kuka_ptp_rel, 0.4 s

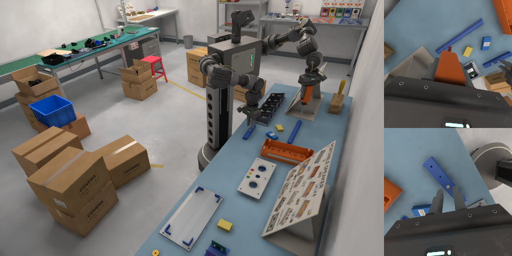R joints 104 29 -116 122 -68 1 91, 441 -207 63, 0 0 -100, -100 3 0, 24. L joints 121 0 -121 70 -72 40 135, 595 72 245, 0 -1 -100, -40 -92 0, 42. Torso joints 680. Base. Camera 1306 -1150 931, -70 42 -57, 55 83 -6

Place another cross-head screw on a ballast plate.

R: PTP_REL {A1 -2.73, A2 -0.18, A3 -0.87, A4 -1.21, A5 0.82, A6 -2.69, A7 -1.11}
L: PTP_REL {A1 0.02, A2 0.04, A3 0.04, A4 0.09, A5 0.01, A6 -0.04, A7 0.06}
L: GRIP(31.8)
